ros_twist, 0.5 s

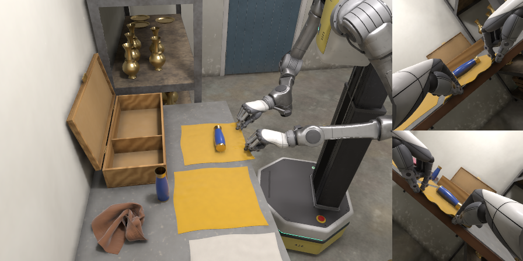R 392 215 7, 46 33 -82, 67 47 57, 0, tips 18 51 135, 17 65 137, 7 48 69, -11 46 61. L 342 353 7, 57 5 -82, -82 -7 -57, 0, tips 18 -49 135, 17 -66 136, 7 -47 81, -11 -43 71. Base. Camera 365 1200 742, 18 -77 -61, -98 -22 0

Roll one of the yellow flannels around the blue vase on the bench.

right_twist: {linear: {x: 0.000, y: 0.000, z: 0.000}, angular: {x: 0.00, y: 0.00, z: 0.00}}
right_gripper: {position: 0.000}
right_thumb: {thumb_x: 0.000, thumb_y: 0.000, thumb_z: 0.000}
right_index: {index_x: 0.000, index_y: 0.000, index_z: 0.000}
right_middle: {middle_x: 0.000, middle_y: 0.000, middle_z: 0.000}
right_ring: {ring_x: 0.000, ring_y: 0.000, ring_z: 0.000}
left_twist: {linear: {x: 0.000, y: 0.000, z: 0.000}, angular: {x: 0.00, y: 0.00, z: 0.00}}
left_gripper: {position: 0.001}
left_thumb: {thumb_x: 0.003, thumb_y: -0.032, thumb_z: -0.010}
left_index: {index_x: 0.005, index_y: 0.035, index_z: -0.012}
left_middle: {middle_x: 0.000, middle_y: 0.000, middle_z: -0.008}
left_ring: {ring_x: 0.000, ring_y: 0.000, ring_z: -0.006}
cmd_vel: {linear: {x: 0.000, y: 0.000}, angular: {z: 0.000}}
